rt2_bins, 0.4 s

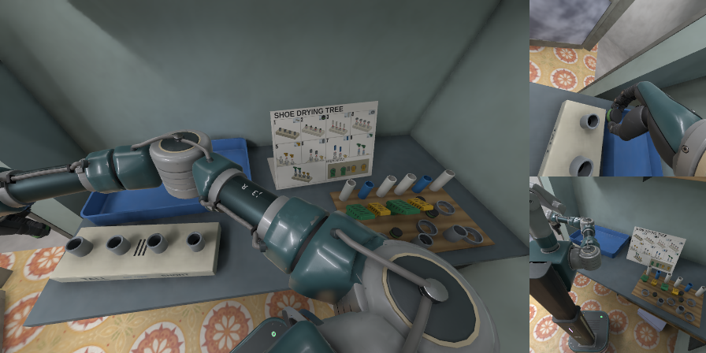R 601 259 1020, 12 -16 -98, 82 57 0, 24, tips 15 25 124, 24 63 126, 6 64 125, -10 43 56, -22 42 51. Base. Head -37 48. Camera 117 -47 1434, 53 -40 -75, -60 -80 0

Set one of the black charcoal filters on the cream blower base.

0 128 128 95 128 128 128 230 128 128 128 128 128 128 128 128 128 128 128 128 128 128 128 128 128 128 128 128
